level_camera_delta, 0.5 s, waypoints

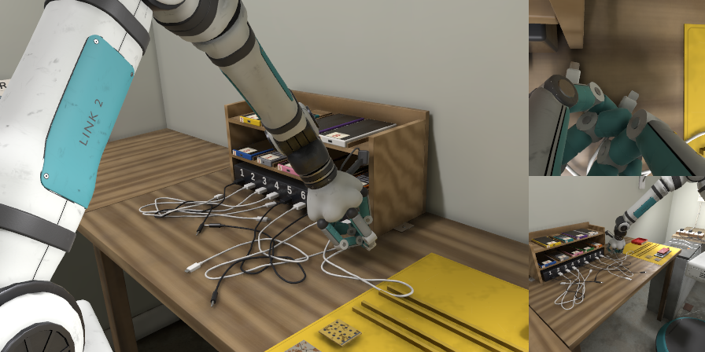R 142 438 818, 45 89 9, -20 20 -96, 12, tips 0 -12 132, -21 7 91, 10 12 131, 14 0 116, 11 -10 115. Base. Camera 459, -2 34 94, 100 7 0

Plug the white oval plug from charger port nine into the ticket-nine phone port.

R469500527499465499488t500502498i501500502m496496495r499494495l502506495 B500500500
